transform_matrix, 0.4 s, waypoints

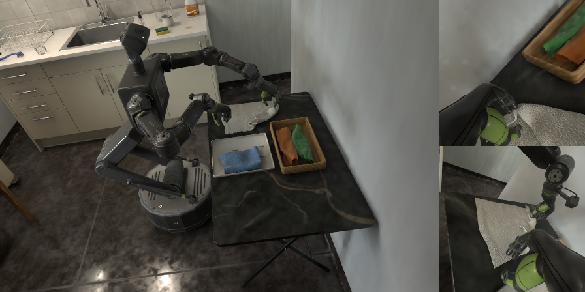R 400 -143 88, 0 0 -100, 71 70 0, 27, tips 15 26 124, 24 68 126, 6 68 125, -10 40 66, -21 39 60. L 660 9 55, 0 1 -100, -99 17 0, 27, tips 15 -25 124, 23 -68 125, 6 -68 125, -10 -40 66, -22 -39 60. Base. Camera 527 -1379 1029, -10 74 -66, 99 0 -15
right matrix: -0.701 0.713 0.004 0.400 0.713 0.701 0.001 -0.143 -0.002 0.004 -1.000 0.088; gripper: 0.027; thumb: 0.015 0.026 0.124; index: 0.024 0.068 0.126; middle: 0.006 0.068 0.125; ring: -0.010 0.040 0.066; little: -0.021 0.039 0.060
left matrix: -0.171 -0.985 0.004 0.660 -0.985 0.171 0.012 0.009 -0.012 -0.002 -1.000 0.055; gripper: 0.027; thumb: 0.015 -0.025 0.124; index: 0.023 -0.068 0.125; middle: 0.006 -0.068 0.125; ring: -0.010 -0.040 0.066; little: -0.022 -0.039 0.060
base: 0.000 0.000 0.000

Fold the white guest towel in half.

right middle: 0.006 0.067 0.124
left matrix: -0.177 -0.984 0.005 0.653 -0.984 0.177 0.012 0.012 -0.013 -0.003 -1.000 0.091; gripper: 0.028; index: 0.023 -0.069 0.126; middle: 0.006 -0.069 0.125; ring: -0.010 -0.041 0.066; little: -0.021 -0.039 0.059
